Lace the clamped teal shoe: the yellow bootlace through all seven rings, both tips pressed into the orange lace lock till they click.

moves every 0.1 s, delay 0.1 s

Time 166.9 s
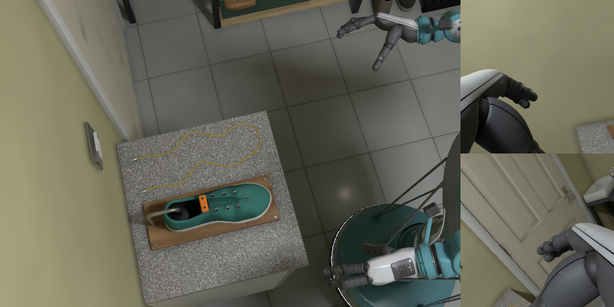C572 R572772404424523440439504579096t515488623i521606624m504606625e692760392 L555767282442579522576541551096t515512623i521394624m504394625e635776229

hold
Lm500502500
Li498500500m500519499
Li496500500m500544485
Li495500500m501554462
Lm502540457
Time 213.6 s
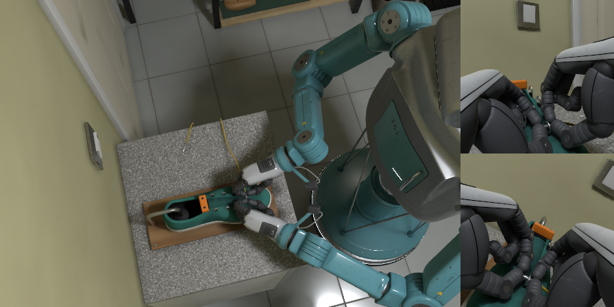C572 R504832332462586466411457489000t517537607i519553609m507545563e554829420 L505832329462560570589546508000t518461606i519447608m507457568e609828267

Rt500497500
Ri500502500
Rt500500499i499503500m500499504
Rt500502500m500499506
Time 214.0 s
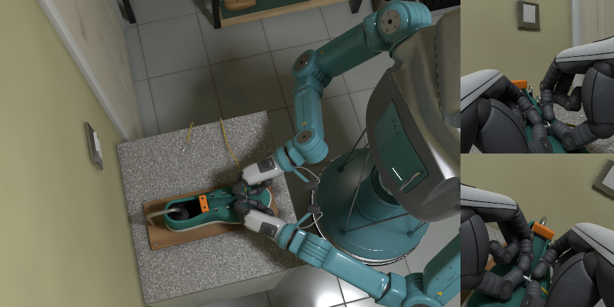C572 R504832332462586466411457489002t517534607i519556609m507545563e554829420 L505832329462560570589546508000t518461606i519447608m507457568e609828267

R501500501i500501499m500500506 L501500499
R502499502t500502500m499501504 L502500498500500502500
R503497503m499500502 L502500495499500506500
R503495504t500498500i499503500m500500502 L503500493497500509500
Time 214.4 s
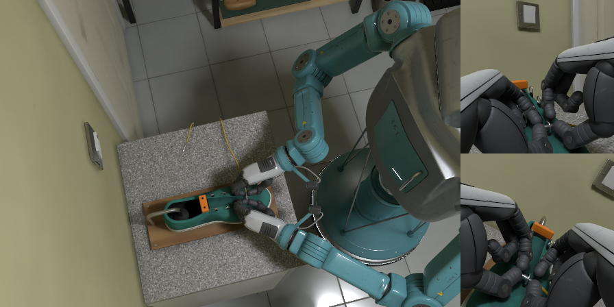C572 R505832333462586465411456489000t517536606i519557608m506545570e554830420 L506832328461560570588548508000t518461606i519447608m507457568e611827266

R502493505498499498500t500497500m500500502 L502500492496500511500
R501491504496498495500i500502500m500500502 L502499493495501510500
R500492502493496492500m500500502 L502496493493501509500
R500493500491494490500 L503495494491500507500
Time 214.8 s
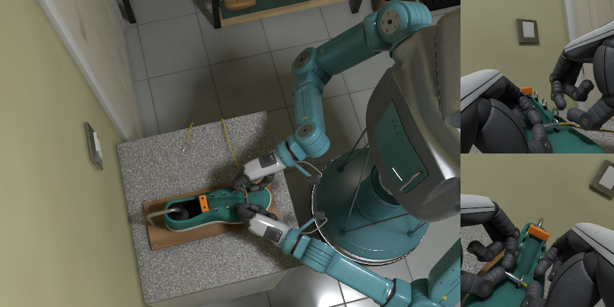C572 R506829334467586461409460489004t517534606i518560608m506545572e553829422 L506832325453558567580560504000t518461606i519447608m507457568e612825262

R499496499491494489500m500499501 L503494495488497504500
R499497498492495490500m500499501 L503494496487495502500
R499499497494496493500 L502495497489495501500
R499500497496497496500m500500501 L501497498493496501500
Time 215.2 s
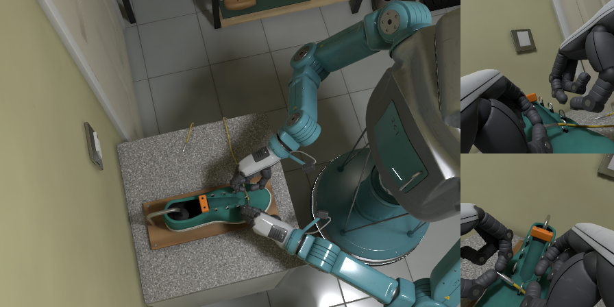C572 R506827333483584449405472486004t517533606i518560608m506544573e553828425 L507830322447565554576565497000t518461606i519447608m507457568e615829266

R499501499498499498500 L500498499
R500500500 L500499499499499500500
hold
L500500500
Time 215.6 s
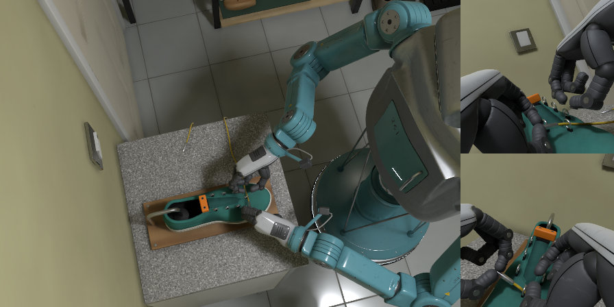C572 R506827333486583446404474485004t517533606i518560608m506544574e553828425 L507829322445567549576565496000t518461606i519447608m507457568e616830267

hold
R500501499500501500500
R501502495501503501500
R503503491501505503500
R504505486501507504500e504503482
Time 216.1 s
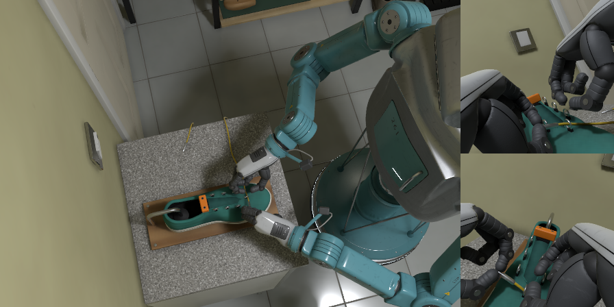C572 R507828331484583447404474487004t517533606i518560608m506544574e554829422 L507829322445567549576565496000t518461606i519447608m507457568e616830267

R504507484502508504500
R501506487
R500506492
R499505496
